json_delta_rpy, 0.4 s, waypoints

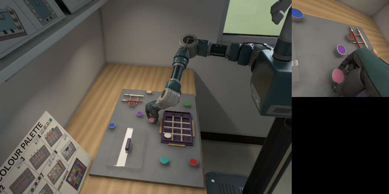R 550 -46 37, 0 0 -100, 71 -70 0, 19, tips 15 21 124, 15 68 125, 7 43 73, -10 41 65, -21 39 59. Base. Camera 475 836 798, 10 -81 -57, -99 -13 1

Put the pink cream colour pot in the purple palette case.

{"arm": {"position": {"x": 0.3, "y": 0.1, "z": 2.8}, "grip": 0.04, "thumb": {"thumb_x": 1.2, "thumb_y": 18.8, "thumb_z": -4.2}, "index": {"index_x": 2.3, "index_y": -16.6, "index_z": -4.3}, "middle": {"middle_x": 0.0, "middle_y": 0.1, "middle_z": -5.2}, "ring": {"ring_x": 0.0, "ring_y": 0.0, "ring_z": -4.3}, "little": {"little_x": 1.1, "little_y": 1.0, "little_z": -4.9}}, "base": {"forward": 0.0, "left": 0.1, "turn_left": 0.0}}
